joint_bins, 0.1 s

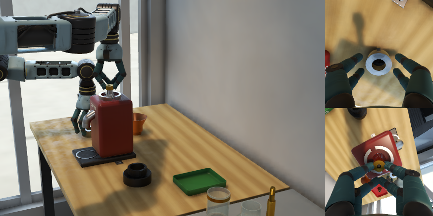R joints 86 3 -85 57 -96 92 87, 552 3 240, 0 0 -100, -83 55 0, 16, tips 17 -16 129, 19 17 130, -19 5 127, -19 -4 127. L joints 41 14 -37 59 32 -88 39, 553 185 28, 0 0 -100, -96 -29 0, 66, tips 19 41 131, 19 -41 131, -19 -41 131, -19 41 131. Torso joints 706. Base. Camera -90 -1253 642, 53 79 -33, 83 -56 1

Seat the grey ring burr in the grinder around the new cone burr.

128 127 128 126 128 128 130 2 128 128 128 128 128 128 128 128 128 128 128 128 128 128 128 128 128 128 128 151 128 128 128 128 128 128 128 128 128 128 128 128 128 128 128 128
